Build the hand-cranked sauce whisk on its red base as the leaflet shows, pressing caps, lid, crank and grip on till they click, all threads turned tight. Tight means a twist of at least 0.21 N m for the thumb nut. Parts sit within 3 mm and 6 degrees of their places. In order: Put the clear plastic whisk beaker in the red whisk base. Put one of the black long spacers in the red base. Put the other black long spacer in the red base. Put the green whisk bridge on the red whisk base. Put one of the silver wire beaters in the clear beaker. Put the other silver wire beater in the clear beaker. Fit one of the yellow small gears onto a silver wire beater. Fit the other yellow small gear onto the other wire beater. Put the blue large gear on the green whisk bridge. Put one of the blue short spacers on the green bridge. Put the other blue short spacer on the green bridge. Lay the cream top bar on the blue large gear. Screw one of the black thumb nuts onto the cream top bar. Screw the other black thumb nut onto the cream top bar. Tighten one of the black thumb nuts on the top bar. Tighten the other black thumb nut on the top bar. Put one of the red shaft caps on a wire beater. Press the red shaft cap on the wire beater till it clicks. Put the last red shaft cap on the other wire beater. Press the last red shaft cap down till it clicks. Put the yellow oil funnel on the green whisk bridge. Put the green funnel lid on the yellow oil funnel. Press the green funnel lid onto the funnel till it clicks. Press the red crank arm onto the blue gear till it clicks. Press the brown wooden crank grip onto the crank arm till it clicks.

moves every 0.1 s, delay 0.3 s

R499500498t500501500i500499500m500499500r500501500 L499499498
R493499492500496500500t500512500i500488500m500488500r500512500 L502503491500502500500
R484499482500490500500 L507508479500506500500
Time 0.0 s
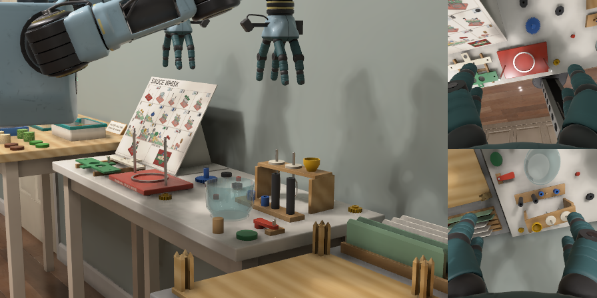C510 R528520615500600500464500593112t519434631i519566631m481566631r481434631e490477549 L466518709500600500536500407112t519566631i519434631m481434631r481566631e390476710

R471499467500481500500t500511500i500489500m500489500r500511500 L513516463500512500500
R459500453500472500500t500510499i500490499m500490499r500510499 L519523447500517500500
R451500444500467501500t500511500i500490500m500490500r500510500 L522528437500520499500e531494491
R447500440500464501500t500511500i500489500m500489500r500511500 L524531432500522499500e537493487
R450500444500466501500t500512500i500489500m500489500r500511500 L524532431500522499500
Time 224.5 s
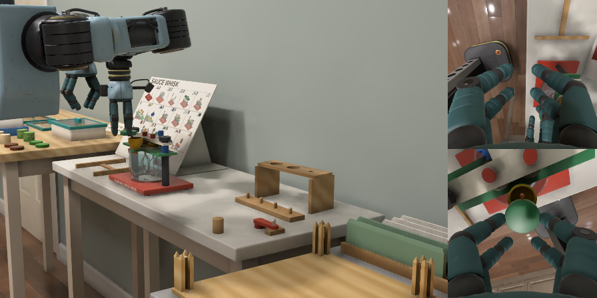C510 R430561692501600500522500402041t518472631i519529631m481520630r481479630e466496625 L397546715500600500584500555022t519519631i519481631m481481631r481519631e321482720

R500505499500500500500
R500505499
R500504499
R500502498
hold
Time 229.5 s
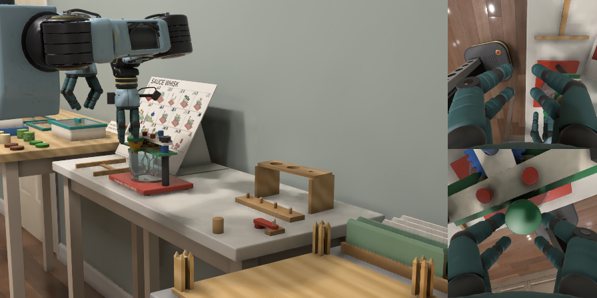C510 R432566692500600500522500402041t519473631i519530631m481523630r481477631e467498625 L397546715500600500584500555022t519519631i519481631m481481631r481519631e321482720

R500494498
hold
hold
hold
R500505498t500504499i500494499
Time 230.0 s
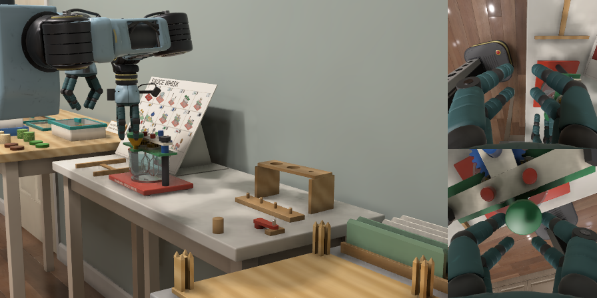C510 R432564692500600500522500402040t519473631i519530631m481521630r481480630e467497625 L397546715500600500584500555022t519519631i519481631m481481631r481519631e321482720

R499509498t500501500i500498500
Rt500499500i500501500m500501500r500499500
R500501499t500497500i500503500m500504500r500496500
R501493499t500495500i500505500m500506500r500494500
R501486498t500492500i500508500m500512501r500487501
R502478496t500495500i500504500m500511501
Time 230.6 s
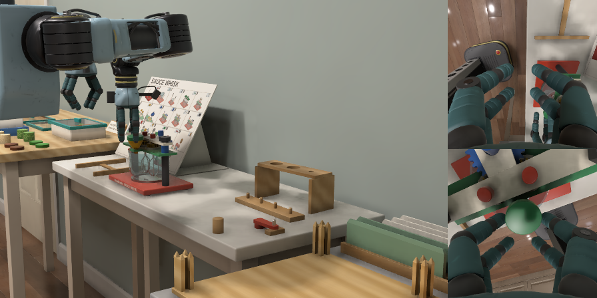C510 R432566692500600499522500402043t519472631i519531631m481521630r481480630e467498625 L397547715500600500584500555022t519519631i519481631m481481631r481519631e321482720

R505473492500502500500t500505500i500493500m500498501r500501501
R514479482500506500500t500510500i500488500m500495500r500504501
R525489470500511500500t500505500m500495500e525488472
R538498457500515500500t500505500m500496500r500504500
R547501447500518500500t500503499i500496499m500496499r500504499
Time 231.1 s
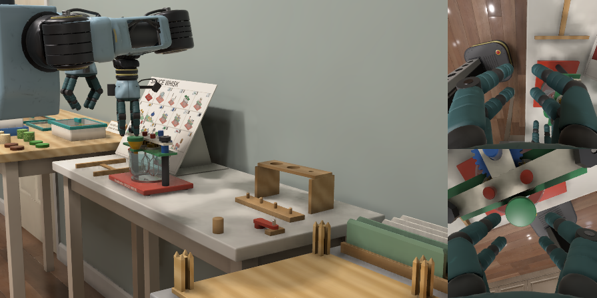C510 R433558691500600500520500402049t519468631i519533632m481530631r481471631e469494622 L397547715500600500584500555022t519519631i519481631m481481631r481519631e321482720

R551503441499520501500t500506499i500494498m500492498r500508498
R552504439499521501500t500502499i500496499m500497499r500503499
R552509440499521500500t500500501i500500501m500501500r500499500
R551513440499521500500t500499501i500502501m500503501r500497501
R550518441499521500500
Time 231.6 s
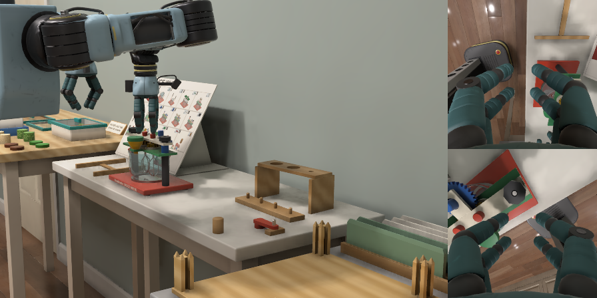C510 R451557671500600501495501400030t519477630i519523630m481522630r481478630e485491599 L397546715500600500584500555022t519519631i519481631m481481631r481519631e321482720

R550521441499521500500
R550522442499521500500e500510438
R551523442498521500500e495508442
R550522442499521499500
R550523442499522499500
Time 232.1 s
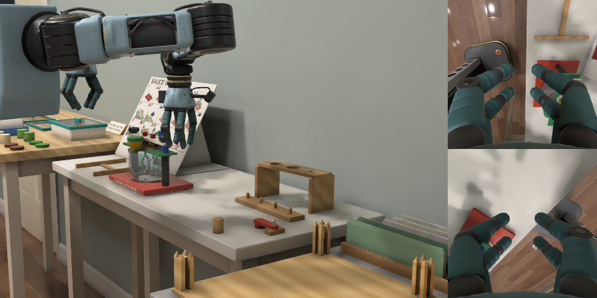C510 R474564646499600501464501407031t519476631i519524631m481524631r481476631e490496568 L397546715500600500584500555022t519519631i519481631m481481631r481519631e321482720

R550522442499522499500
R550523442499521500500
R550523442499521500500
R549523442499520499500
R545520447499519499500e489502480
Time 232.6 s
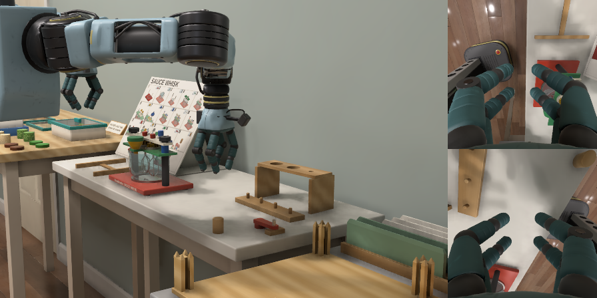C510 R497574621499600501436500423031t519476631i519524631m481524631r481476631e485500545 L397546714500600500584500555022t519519631i519481631m481481631r481519631e321483720

R538519455499516499500
R526519469499511499500
R515520481499507499500
R506514492
hold
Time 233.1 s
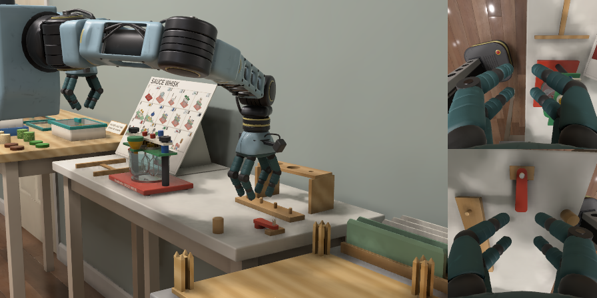C510 R517583599499600501417499445031t519476631i519524631m481524631r481476631e480502536 L397546714500600500584500555022t519519631i519481631m481481631r481519631e321482720

hold
hold
hold
hold
hold
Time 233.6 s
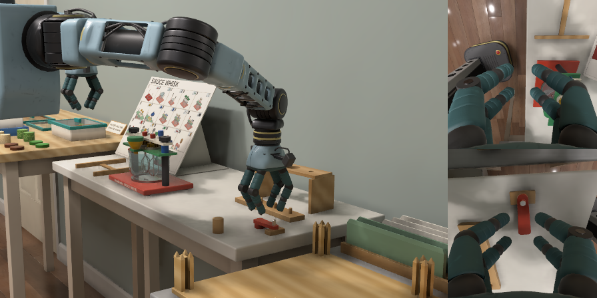C510 R520588596499600500415500448031t519476631i519524631m481524631r481476631e481503537 L397546714500600500584500555022t519519631i519481631m481481631r481519631e321482720

R498499501
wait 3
R498510499500497500500
R497520499500495499500
R497525499
R497521500t500506500i500495500m500495500r500505500
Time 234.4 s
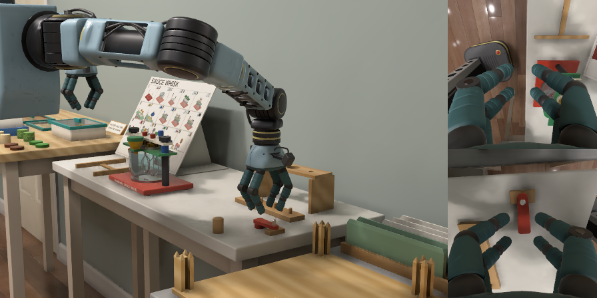C510 R519588596500600500415500448031t519476631i519524631m481524631r481476631e481503537 L397546714500600500584500555022t519519631i519481631m481481631r481519631e321482720

R498513499500499500500m500491500
Rt500506500i500495500m500496500r500505500
Rt500505500i500495500m500496500r500505500
Rt500502500i500497500m500499500r500501500
Rt500504498i500493498m500492498r500507498
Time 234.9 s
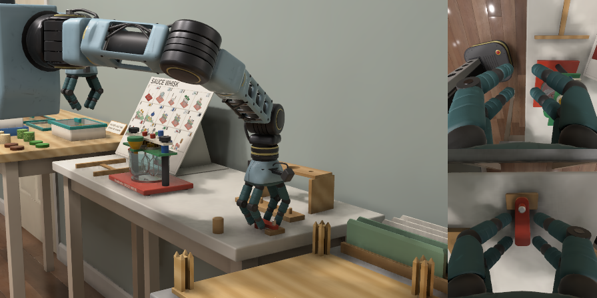C510 R519597596500600500417500444023t519481631i519520631m481519631r481480631e482504540 L397546715500600500584500555022t519519631i519481631m481481631r481519631e321482720

R499500500t500510496i500485494m500483494r500516494
Rt500515493i500477489m500476489r500524489
R499499500i500479490
R499495500
R499490500
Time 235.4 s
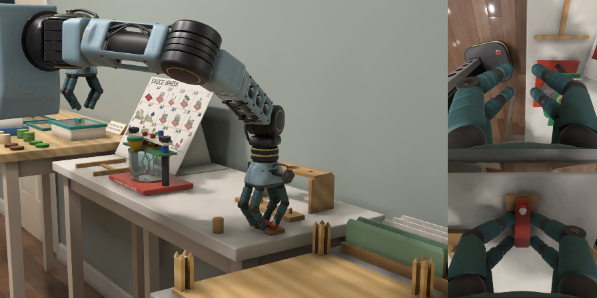C510 R519597596500600500417500444014t519485630i519515631m481517631r481482631e482504540 L397546714500600500584500555022t519519631i519481631m481481631r481519631e321482720

R498479501t500512495
R496469505
R489467517
R481472530
R473476545
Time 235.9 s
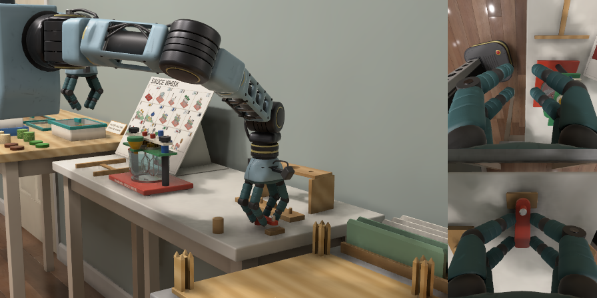C510 R519592596500600500417500444013t519486630i519515630m481516631r481483630e481503537 L397546714500600500584500555022t519519631i519481631m481481631r481519631e321482720

R467477555e516493529
R464475561e518491537
R462475561e516489543
R462475561501501500500
R462475561
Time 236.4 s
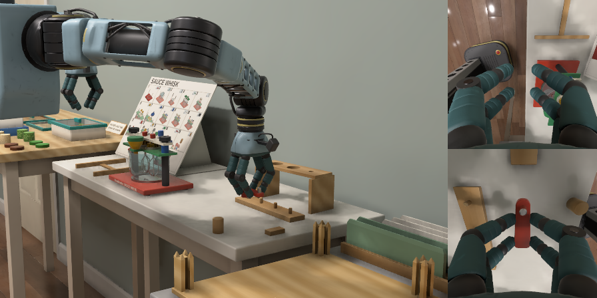C510 R509580613500600500417500444013t519486630i519515630m481516631r481483630e485501546 L397546715500600500584500555022t519519631i519481631m481481631r481519631e321482721

R462475562
R462476562
R462476562e501487561
R462476561e496487562
R462475561
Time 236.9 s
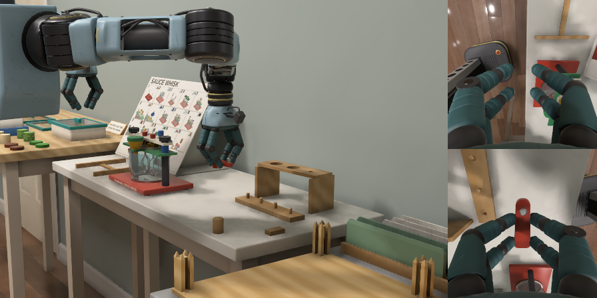C510 R494570638501600500417500445013t519486630i519515630m481516631r481483630e490497563 L397546715500600500584500555022t519519631i519481631m481481631r481519631e321482720

R462475561
R462477562
R462480562
R462483563501501500500
R462486562
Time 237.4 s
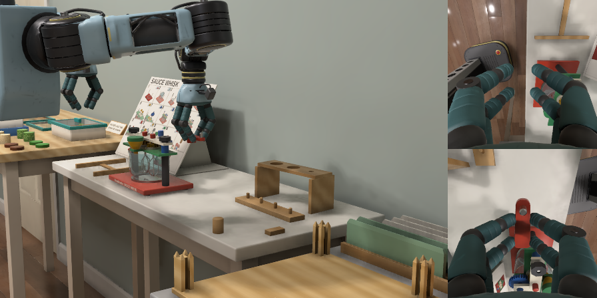C510 R475559668500600499417500445013t519486630i519515630m481516631r481483630e486492597 L397546715500600500584500555022t519519631i519481631m481481631r481519631e321482720

R464488558
R469491550m500477488
R478498536502500500500
R487506522
R495512510
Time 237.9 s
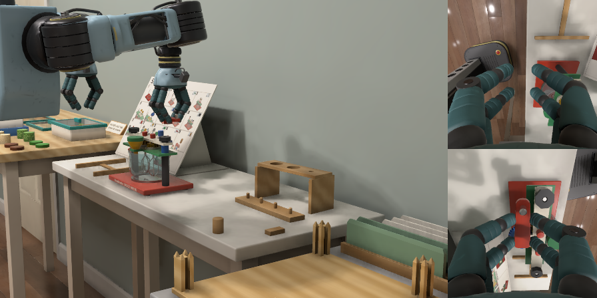C510 R458552696500600499416499445013t519486630i519515630m481516631r481483630e468492623 L397547715500600500584500555022t519519631i519481631m481481631r481519631e321482720

R499514502
R501511499
hold
hold
hold
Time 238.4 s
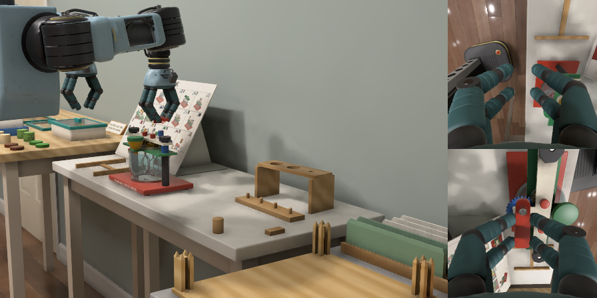C510 R453555704500600500416500445013t519486630i519515630m481516630r481483631e462495628 L397546715500600500584500555022t519519631i519481631m481481631r481519631e321482720

hold
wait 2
R501499497
R501499496
hold
hold
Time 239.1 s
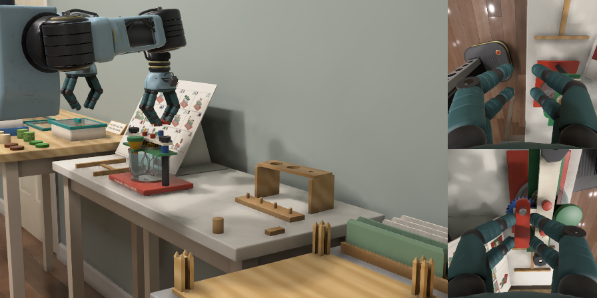C510 R453556704500600500416500445013t519486630i519515630m481516630r481483631e463495628 L397547715500600500584500555022t519519631i519481631m481481631r481519631e321482720

hold
R503500493500499500500
R506502489501497501500
R506504488
R505505491
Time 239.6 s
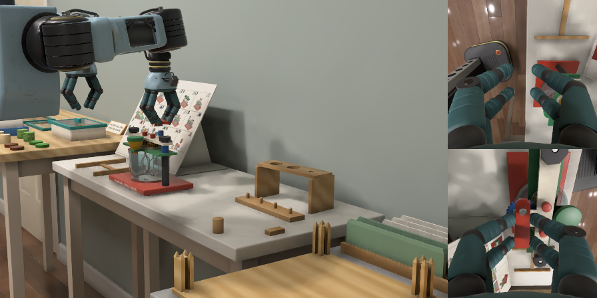C510 R454556704500600500416500445013t519486630i519515630m481516630r481483631e464495627 L397547715500600500584500555022t519519631i519481631m481481631r481519631e321482720

R502507495500499500500
R500507498
R499508499
R500507499
R500505498
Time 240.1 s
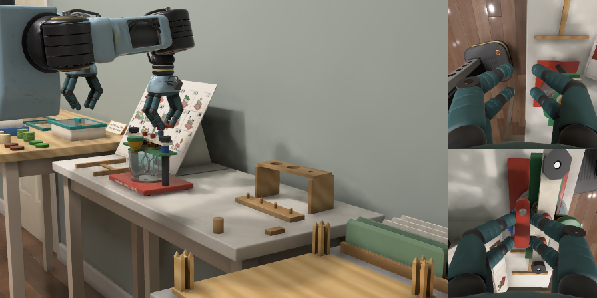C510 R455559701499600501418500443013t519486630i519515630m481516630r481483631e467496624 L397546715500600500584500555022t519519631i519481631m481481631r481519631e321483720

hold
Rt500511496r500523489
hold
hold
R500502498t500521490i500468481m500465478r500535479
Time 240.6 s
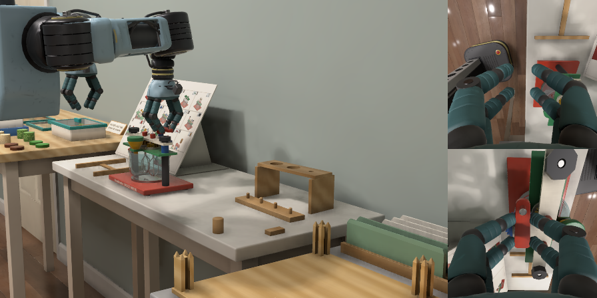C510 R455561701499600501418500443013t519486630i519515630m481516630r481483630e467497625 L397546715500600500584500555022t519519631i519481631m481481631r481519631e321482720

R500506498t500531481i500456464m500454461r500547462
R500509498t500532480i500455463m500453460r500547460
R500512498t500531480m500454460
R500512499m500454459
Rt500532478i500456461m500454461r500546461
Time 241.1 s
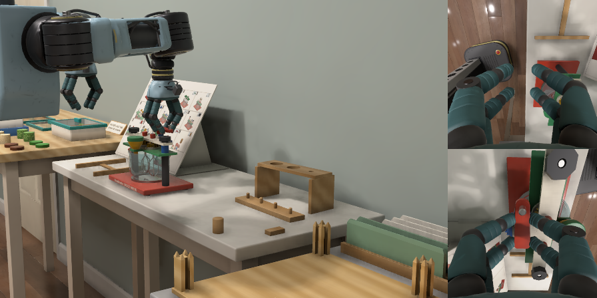C510 R455562701499600501418500443011t519486630i519514630m481515630r481484630e467497625 L397546715500600500584500555022t519519631i519481631m481481631r481519631e321482720

hold
hold
R500507499
R500503499
R500500499
R500498499
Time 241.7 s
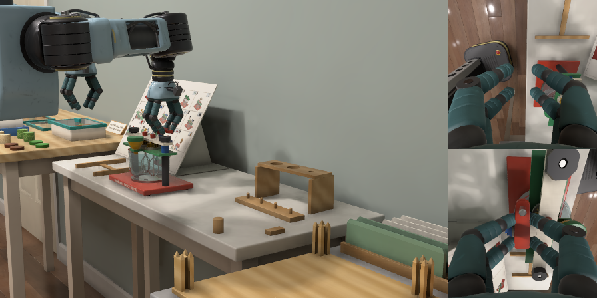C510 R455562701499600502418500443011t519487629i519514630m481515630r481484630e467498625 L397546714500600500584500555022t519519631i519481631m481481631r481519631e321482720

R500496498
R499495498
hold
hold
hold
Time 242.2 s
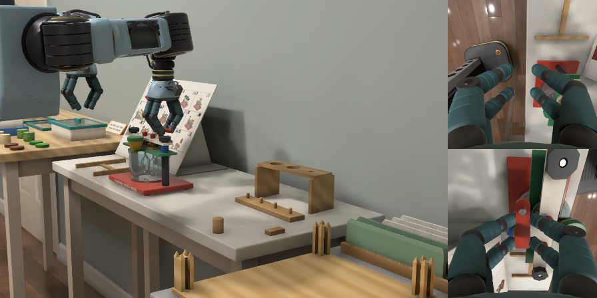C510 R455561701499600501418500443011t519487629i519514630m481515630r481484630e467497625 L397547715500600500584500555022t519519631i519481631m481481631r481519631e321483720

R500499498
hold
Rt500530480i500457464m500455463r500545464
R500501498t500528483i500459469m500457468r500543469
R500502498t500521489i500468480m500466480r500534480
R500501498t500508497i500488495m500487495r500513495
R500497499t500499500i500501500m500501500r500499500
R500492498t500497500i500503500m500503500r500497500
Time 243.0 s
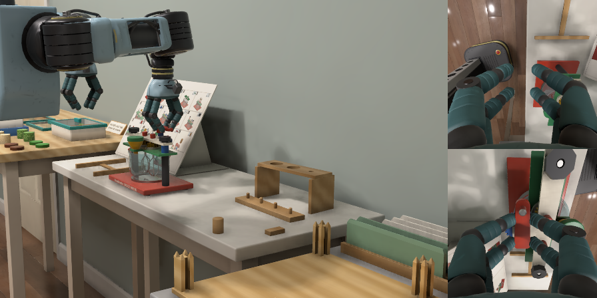C510 R455561701499600501418500443011t519486629i519514630m481516630r481484630e467497625 L397546715500600500584500555022t519519631i519481631m481481631r481519631e321482720

R500487498t500495500i500504500m500504500r500495500
R501480496t500493501i500506500m500505500r500494500
R502475491t500493501i500506500m500505500
R507480478500502500500i500505501
R512489464500504500500
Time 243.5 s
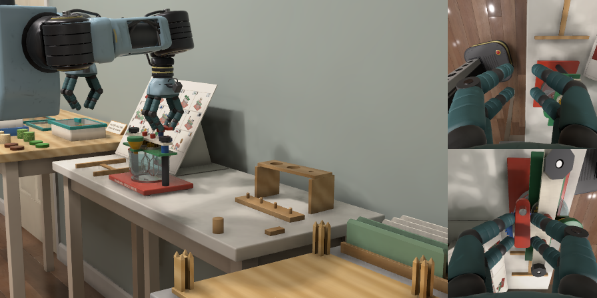C510 R455558701499600501418500443020t519482630i519518630m481520631r481479630e467495624 L397546715500600500584500555022t519519631i519481631m481481631r481519631e321482720

R518500447500506500500
R522507435500507500500e537493446
R524515429499507500500
R523519427499507501500
R523523428498507501500t500499501
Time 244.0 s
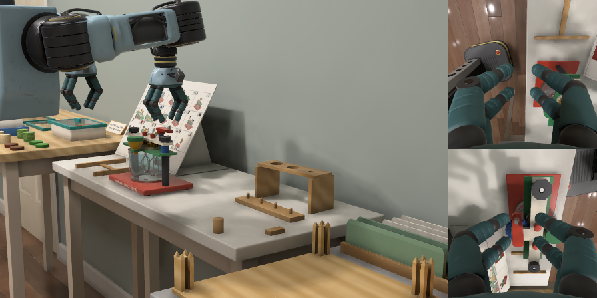C510 R460553687500600502415501447032t519476630i519524631m481524631r481475631e480491609 L397547715500600500584500555022t519519631i519481631m481481631r481519631e321482720

R523524428498508501500
R523525429498508500500
R523525428499508500500
R523525429499507500500
R523525429499507500500
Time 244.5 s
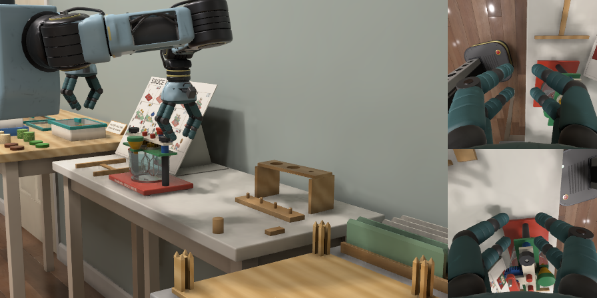C510 R471562656500600502410500457033t519475631i519524631m481524631r481475631e490493579 L397546715500600500584500555022t519519631i519481631m481481631r481519631e321482720

R523525428498507500500
R523525428498507500500
R523525429499508500500
R522525430499508500500
R520522436499507500500
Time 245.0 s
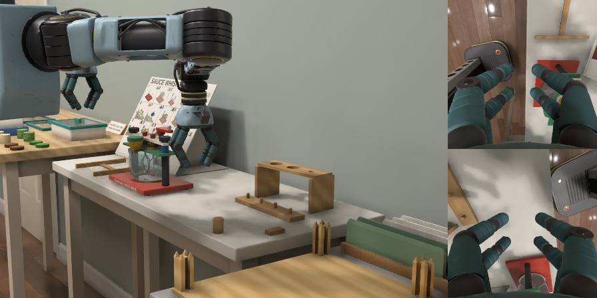C510 R482572625500600501406500467033t519475631i519524631m481524631r481475631e486500547 L397546715500600500584500555022t519519631i519481631m481481631r481519631e321482720

R517520445498505500500
R512520462498503499500
R506520479499502499500
R502514491
R500507497
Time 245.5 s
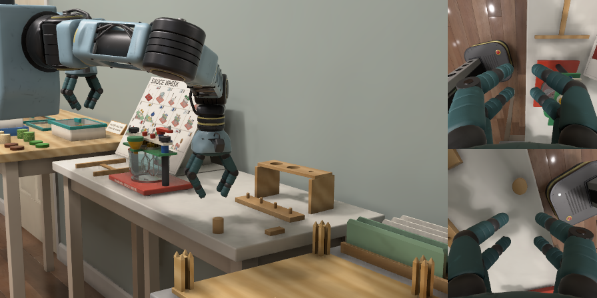C510 R491582598499600501403500477033t519475631i519524631m481524631r481475631e473503527 L397546714500600500584500555022t519519631i519481631m481481631r481519631e321482720

hold
hold
hold
hold
hold
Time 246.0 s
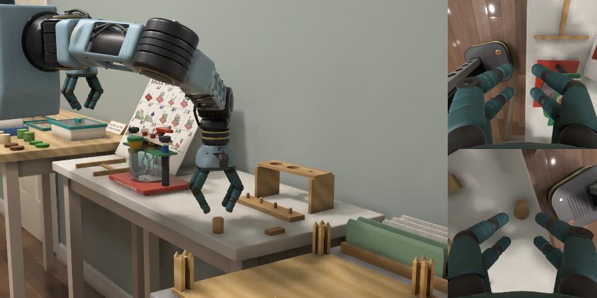C510 R493587594500600500402500478033t519475631i519524631m481524631r481475631e472504526 L397546714500600500584500555022t519519631i519481631m481481631r481519631e321482720

R498500501
hold
hold
R499499500
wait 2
R500508500
R501516500
R501520500
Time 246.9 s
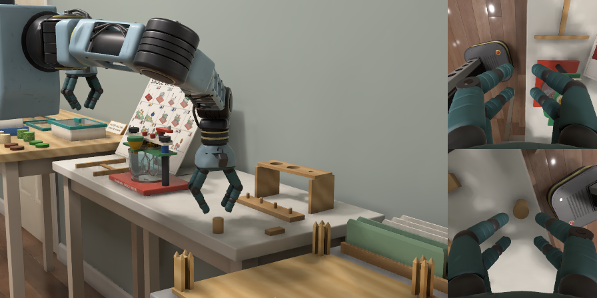C510 R492587595500600500402500478033t519475631i519524631m481524631r481475631e473504526 L397546714500600500584500555022t519519631i519481631m481481631r481519631e321482720

R500518500t500506500i500495500m500495501r500505501
R499511499m500490501r500510501
R499505499500500500500t500506499i500495500m500494500
Rt500506500i500495500m500494500r500505500
Rt500505500i500495500r500503500
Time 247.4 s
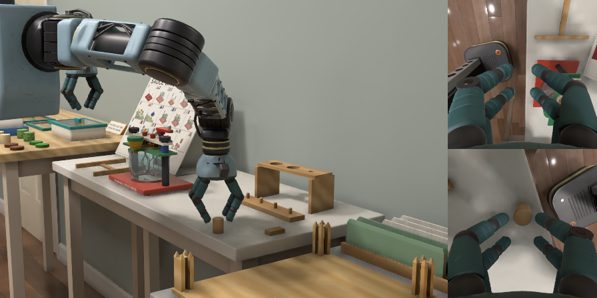C510 R493593595500600500402500478031t519476631i519523631m481523631r481476631e475504529 L397546715500600500584500555022t519519631i519481631m481481631r481519631e321482720

Rt500501499i500498499m500498499r500503499
Rt500503498i500493497m500494497r500508497
Rt500507497i500488495m500490496r500512495
R499499499
R499495500m500493498
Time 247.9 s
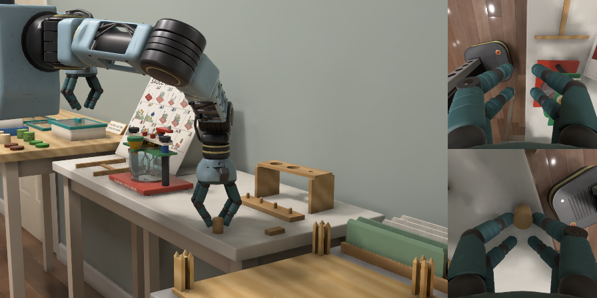C510 R493595595500600500402500478021t519482631i519519631m481515631r481486631e475504529 L397546715500600500584500555022t519519631i519481631m481481631r481519631e321482720

R499490500i500489497
R499479502r500503499
R497470506
R492468520500498500500
R487472534500497500500
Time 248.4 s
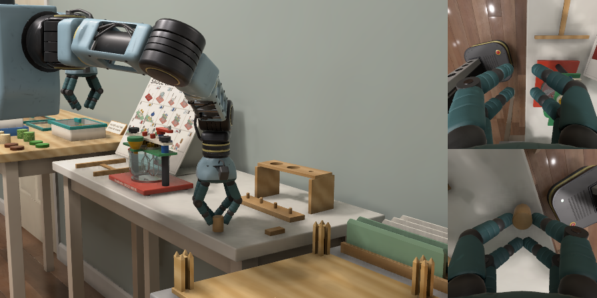C510 R493593595500600500402500478019t519483631i519518631m481507628r481494628e474504528 L397546715500600500584500555022t519519631i519481631m481481631r481519631e321482720

R482474551500495500500e528492538 Le501499500
R479474561500494500500e533488551
R477472566500494500500e532484560
R475473567500494501500
R475472568500494501500
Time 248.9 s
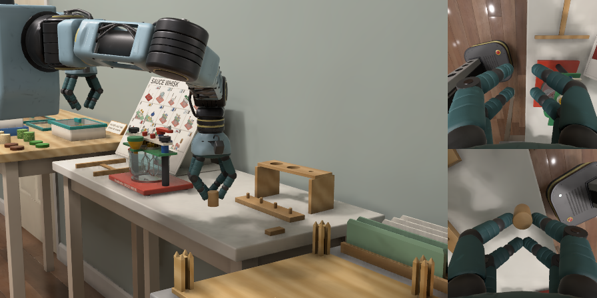C510 R488580608500600500403500474019t519483631i519518631m481507628r481494628e482501538 L397546714500600500584500555022t519519631i519481631m481481631r481519631e321482720

R475472568501493501500
R475472568501493500500
R475473568501493500500e501486570
R475473568501493500500e495486568
R476473568501494500500e488488569
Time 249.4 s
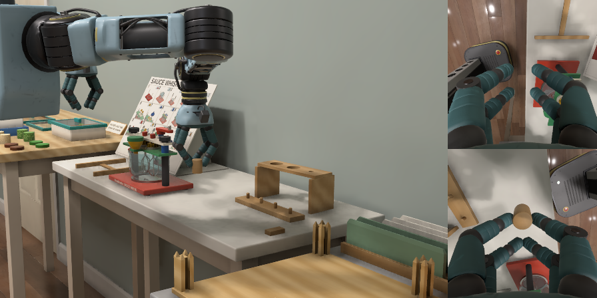C510 R478568638500600499406499465019t519483631i519518631m481507628r481494628e490495568 L397546715500600500584500555022t519519631i519481631m481481631r481519631e321482720

R476472568501494500500e483492565
R476472568502494501500e477493564
R476473568502493501500
R476474567501493500500
R478475562501494500500
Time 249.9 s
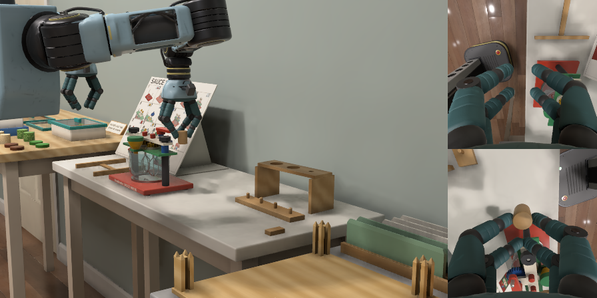C510 R467556669500600498410499455019t519483631i519518631m481507628r481494628e485490599 L397546715500600500584500555022t519519631i519481631m481481631r481519631e321482720

R481479553502495500500
R486489538502497500500
R492500523
R497510510
R500514503501499500500
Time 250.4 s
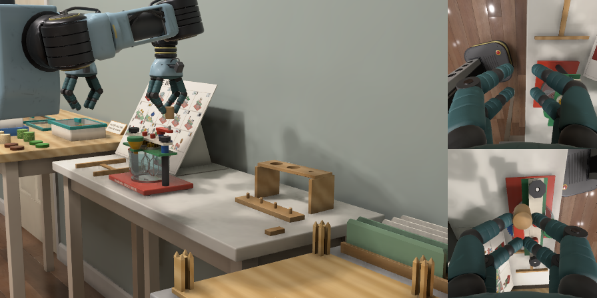C510 R457545697499600499415499447019t519483631i519518631m481507628r481494628e468488622 L397547715500600500584500555022t519519631i519481631m481481631r481519631e321482720

R501511499
hold
hold
hold
hold
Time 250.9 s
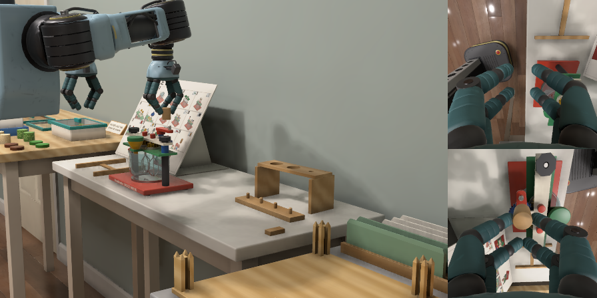C510 R455549701499600499416499446019t519483631i519518631m481507628r481494628e466491625 L397546715500600500584500555022t519519631i519481631m481481631r481519631e321482720

hold
hold
R501499497
hold
R501499497
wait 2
